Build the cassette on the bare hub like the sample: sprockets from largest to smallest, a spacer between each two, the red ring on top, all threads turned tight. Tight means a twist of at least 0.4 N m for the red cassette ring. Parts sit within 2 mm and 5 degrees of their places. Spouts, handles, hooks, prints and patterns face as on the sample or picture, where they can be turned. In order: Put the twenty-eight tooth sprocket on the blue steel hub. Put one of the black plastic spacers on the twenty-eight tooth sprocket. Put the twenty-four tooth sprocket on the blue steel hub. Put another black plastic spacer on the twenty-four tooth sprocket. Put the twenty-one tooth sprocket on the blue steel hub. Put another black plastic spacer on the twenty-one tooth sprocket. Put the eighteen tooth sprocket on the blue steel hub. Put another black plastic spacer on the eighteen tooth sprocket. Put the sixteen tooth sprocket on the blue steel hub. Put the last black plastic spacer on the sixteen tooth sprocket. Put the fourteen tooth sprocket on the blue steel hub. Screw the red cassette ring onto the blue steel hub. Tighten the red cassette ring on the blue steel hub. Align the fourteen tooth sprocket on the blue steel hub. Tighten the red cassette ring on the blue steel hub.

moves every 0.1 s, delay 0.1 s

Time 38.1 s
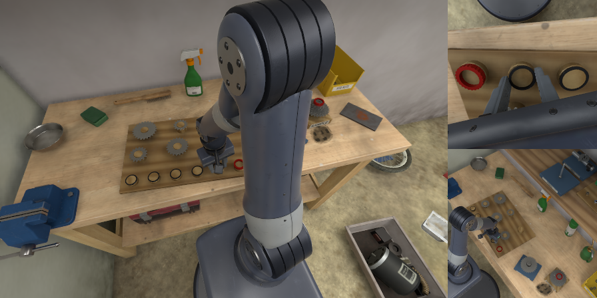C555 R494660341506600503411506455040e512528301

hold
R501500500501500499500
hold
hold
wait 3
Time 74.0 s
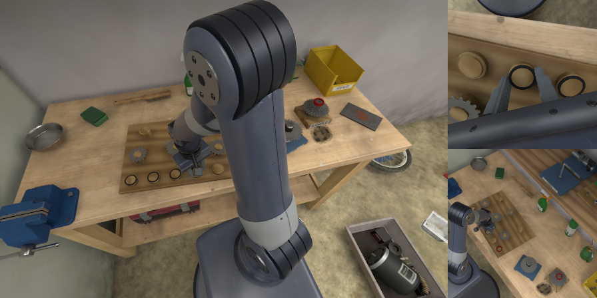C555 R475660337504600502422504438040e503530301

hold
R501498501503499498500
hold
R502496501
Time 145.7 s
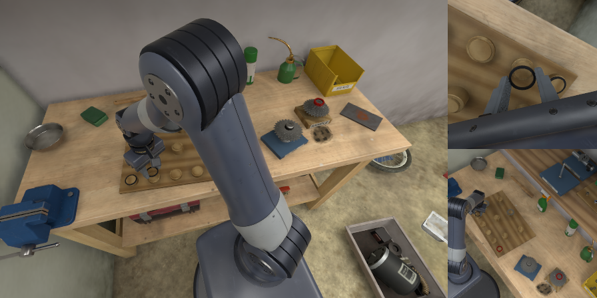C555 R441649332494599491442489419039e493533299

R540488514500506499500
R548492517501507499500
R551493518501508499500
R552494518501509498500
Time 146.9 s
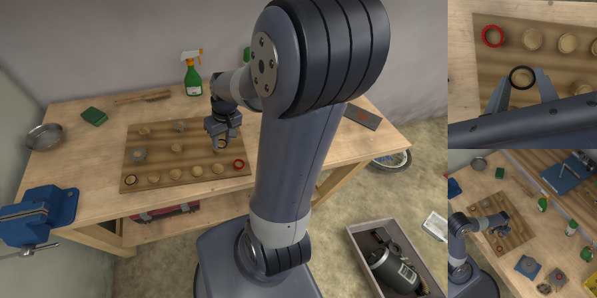C555 R503640355496600496414494450039e521526296

R551494518502510498500
R552494518502510498500
R552494519501510498500
R551494519500509498500
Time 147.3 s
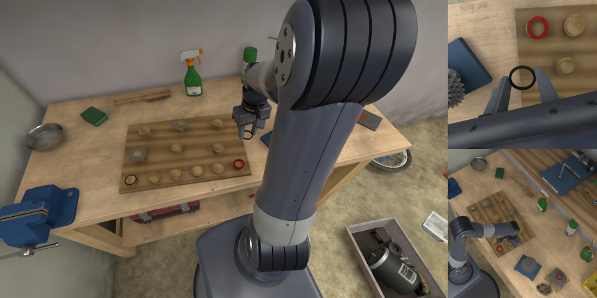C554 R527636366497600498407497464039e529525301

R551494519501508498500
R551494518501508498500
R551494518501507498500
R549496517501506498500
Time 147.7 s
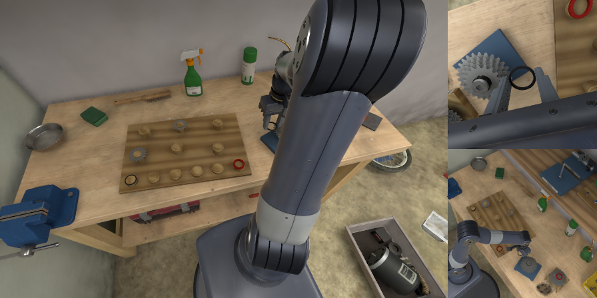C554 R549634374499600499403499475039e535527306

R543501515500505499500
R529507510
R515511505
R505508502501500499500
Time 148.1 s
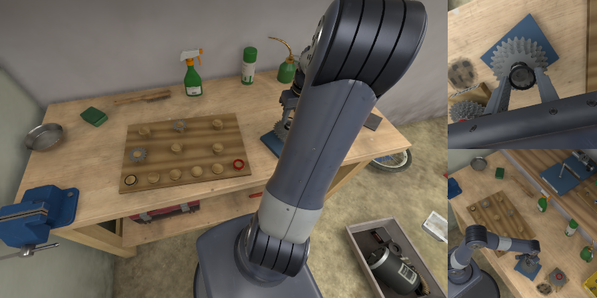C554 R562636378499600499402499480039e540530312

R501503500
hold
hold
hold
hold
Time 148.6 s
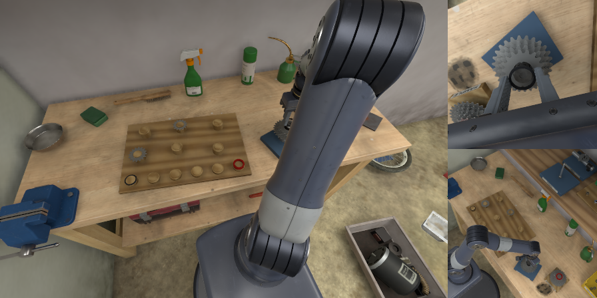C554 R562637378500600500402500480039e540530312

hold
R499500499
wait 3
R500500500
R500501499
R500503499
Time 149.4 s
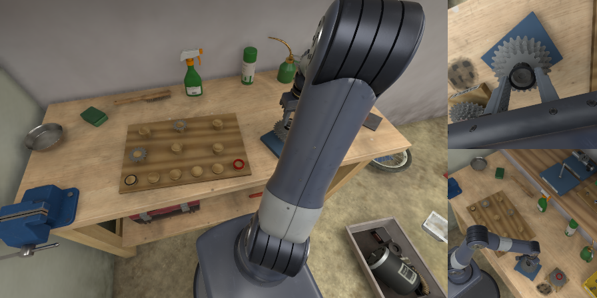C554 R562637378500600500402500480039e540530312

R500504499
R500504500
R500504500
R500505499
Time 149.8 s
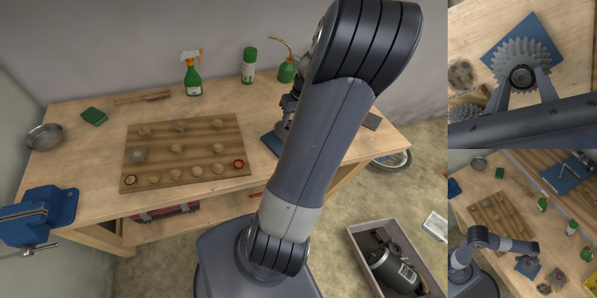C554 R562639378500600500402500480039e541531313

R500505499
R500505499
R500505500
R500505500
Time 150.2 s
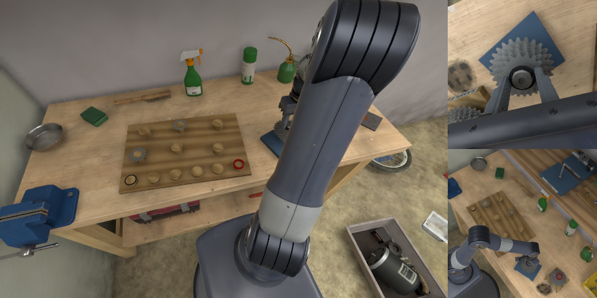C554 R562641378500600500402500480039e541531314

R500505500
R500503499
R500501499
R500500500
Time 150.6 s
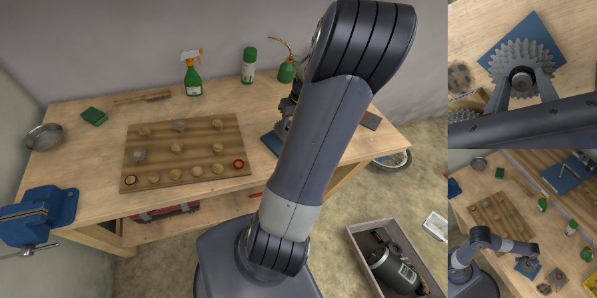C554 R562643378500600500402500480039e541532315

hold
hold
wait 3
R500500499500500500510
hold
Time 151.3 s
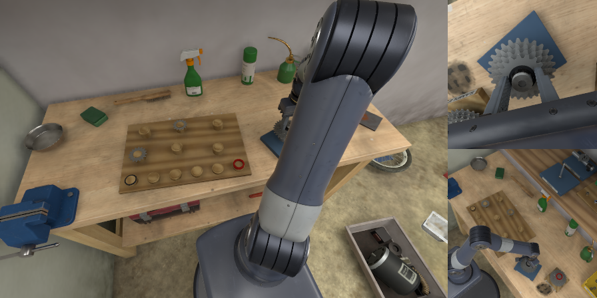C554 R562643378500600500402500480039e541532315

hold
hold
R500495500
R500486500500499500500
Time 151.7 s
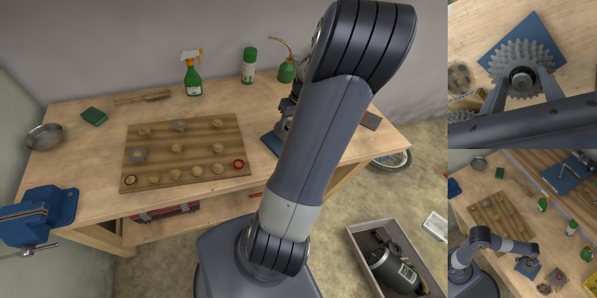C554 R562643378500600500402500480049e541532315

R497479499500498500528
R491476498500497500500
R480482496500497500500
R466493494500496500500
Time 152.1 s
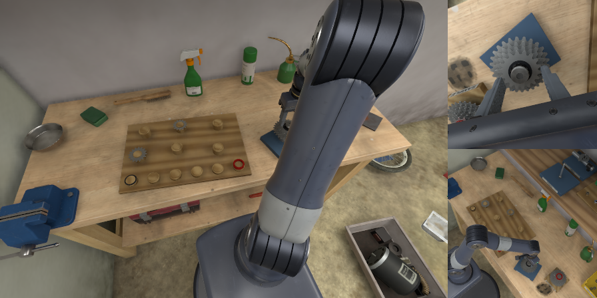C554 R559634378500600500403500477066e538529310

R455501493500495500500
R449504492500494500500
R447505491500493501500
R447505491500492501500
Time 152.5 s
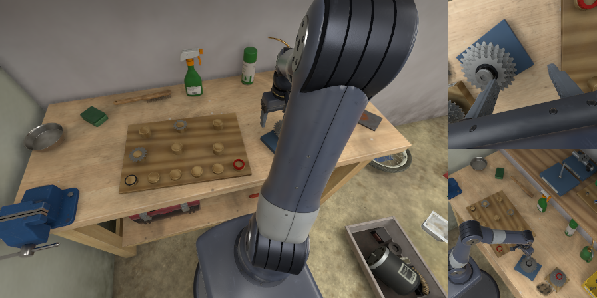C554 R540635375501600500405500469077e531527306

R448505491500492501500
R447505491500491501500
R447505491500491501500
R447505491500491500500
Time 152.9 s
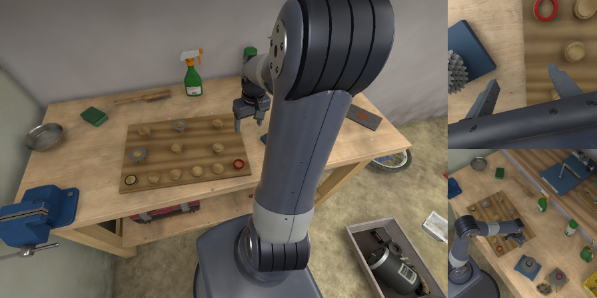C554 R517637371500600500410500457077e524526305

R447505492500491500500
R447505492500491501500
R448505491500491501500
R447505491500491501500
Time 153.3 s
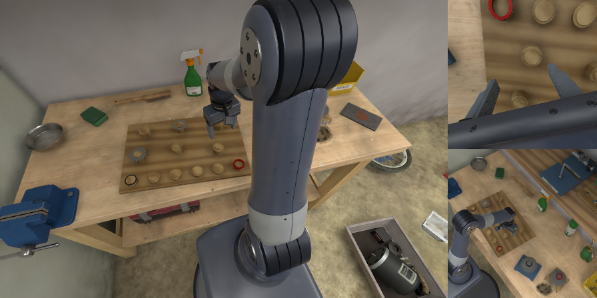C555 R492640365501600500417500445077e514529303

R447505492500491501500
R448505492500491501500
R448505491500491501500
R448504491500491501500
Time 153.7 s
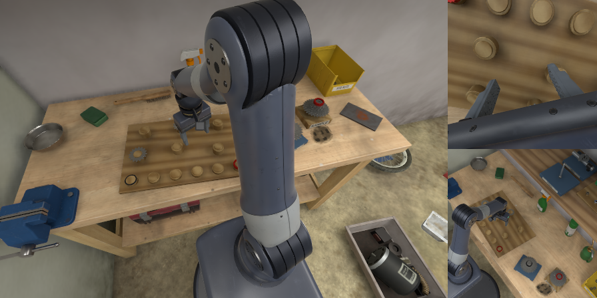C555 R469643361501600500425500434077e504532306

R448504491500492501500
R449505491500493501500
R448505492500493501500
R449505492500493500500
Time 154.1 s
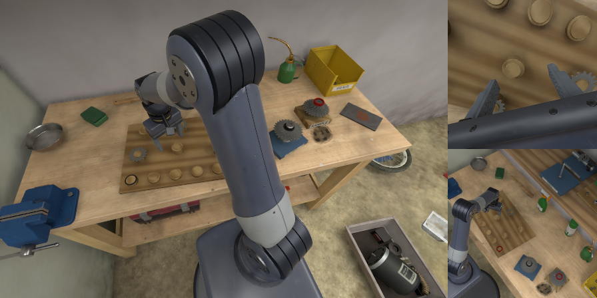C555 R446645357500600500433500425077e492537308

R450505491500494500500
R451506491500495501500
R460507493500497501500
R475510496
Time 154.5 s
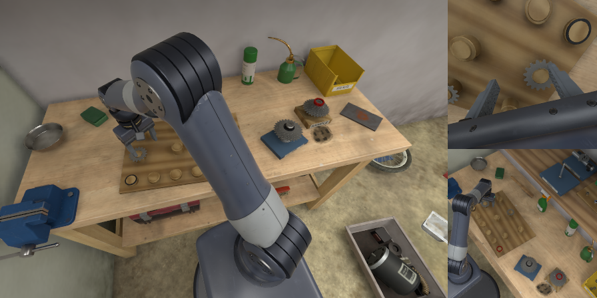C555 R424648353500600500440500420077e480545309

R487508498
R496504499
hold
hold
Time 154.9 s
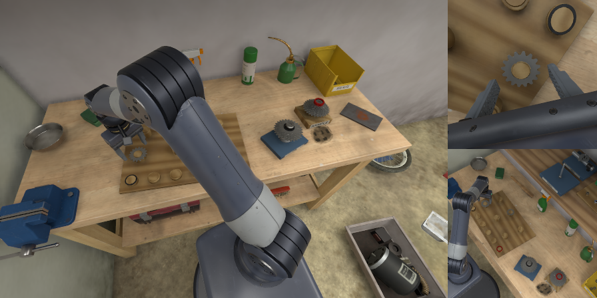C555 R419651352500600500440500420077e477547310

hold
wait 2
R503499500
hold
hold
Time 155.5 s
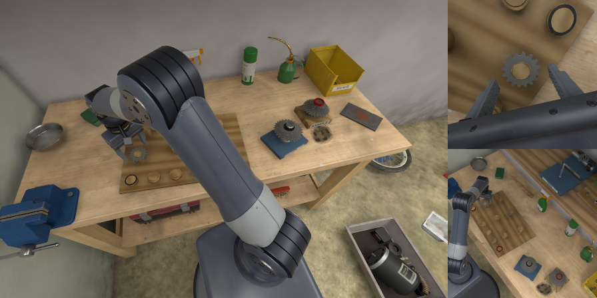C555 R420651352500600500440500420077e477547310

hold
R501505499
R502511499
R502514500
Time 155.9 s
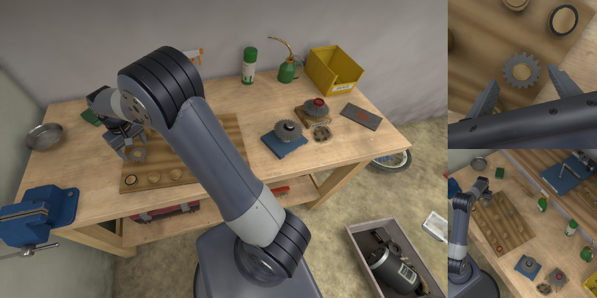C555 R420653352500600500440500420077e477548310

R502512500
R502507500
hold
hold
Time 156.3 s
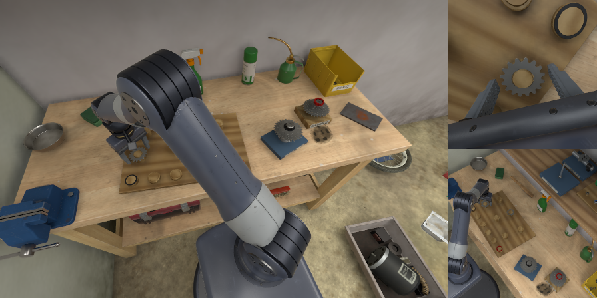C555 R420657352500600500440500420077e476549311

R501499499500500500478
hold
hold
R501499500
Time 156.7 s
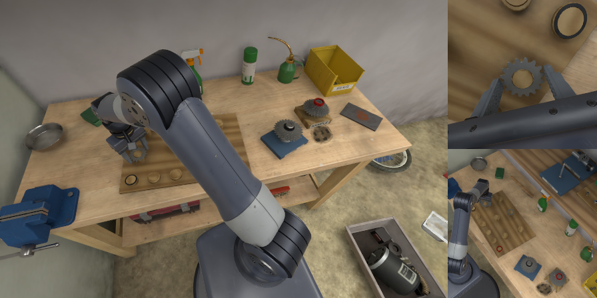C555 R420657352500600500440500420065e476549311

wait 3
R500498500499499501500
hold
hold
R500498500499500501500
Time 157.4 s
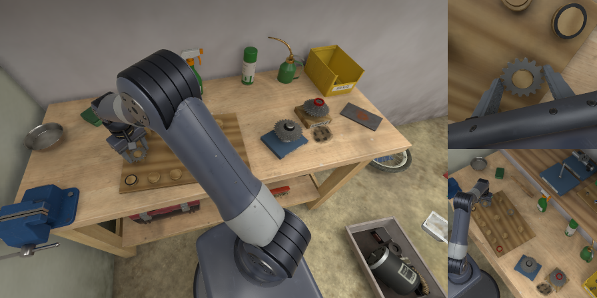C555 R420657352500600499440499420065e476549311

hold
R500498500499500502500
hold
hold
R500498500498500502500
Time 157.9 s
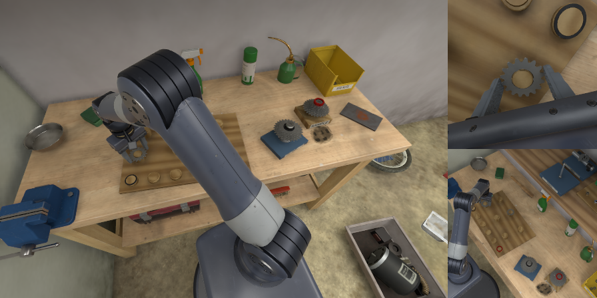C555 R420657352499600499440499420065e476549311

hold
hold
hold
R501498500498500502500
hold
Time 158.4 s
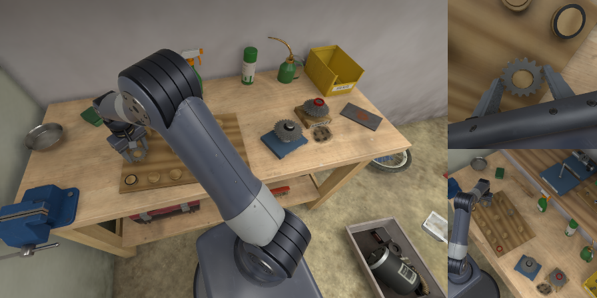C555 R420657352499600498440498420065e476549312

hold
hold
R501498499498500502500
hold
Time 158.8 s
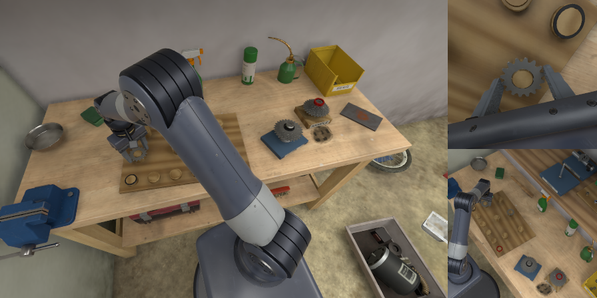C555 R420656353498600497440496420065e476549312

hold
R501498499498500502500
hold
hold
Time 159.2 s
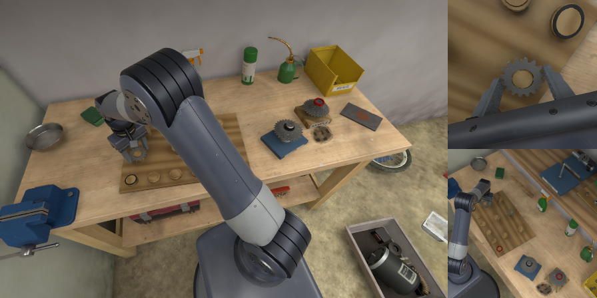C555 R420656352497600496440495420065e477549312

hold
R501498499498500502500
hold
hold
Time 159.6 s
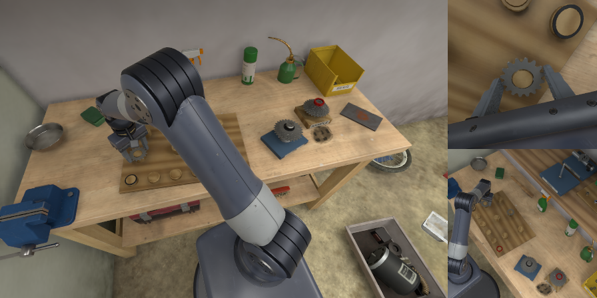C555 R420656352496600495440494420065e477549312

R501498500498500501500
hold
R501498500498500502500
hold
